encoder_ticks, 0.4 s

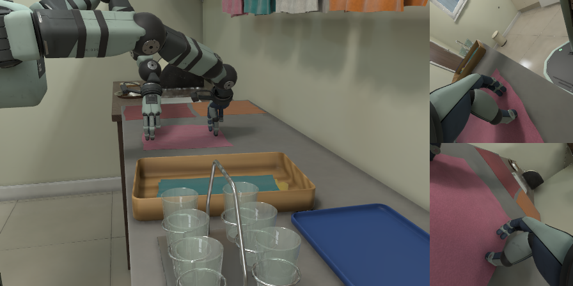R joints 95 -9 39 42 3 -42 -77, 590 93 12, 1 0 -100, 12 99 0, 40, tips 13 13 105, 20 65 105, 5 65 105, -8 34 55. L joints 124 25 18 115 -8 -20 -103, 392 105 12, 0 -1 -100, 12 99 -1, 40, tips 12 -12 104, 20 -65 105, 5 -65 105, -9 -34 55. Torso joints 674. Base. Camera 246 -1066 342, 27 92 -29, 96 -29 0
3131,1944,2489,2530,2086,1570,1173,40,13,13,105,20,65,105,5,65,105,-8,34,55,3455,2328,2249,3360,1952,1825,879,40,12,-12,104,20,-65,105,5,-65,105,-9,-34,55,674,0,0,2048

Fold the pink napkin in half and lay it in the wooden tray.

3126,1942,2487,2523,2087,1566,1172,29,13,19,105,20,60,105,5,60,105,-8,34,55,3451,2328,2248,3356,1951,1822,877,21,12,-17,105,20,-60,105,5,-61,105,-9,-34,55,673,0,0,2048
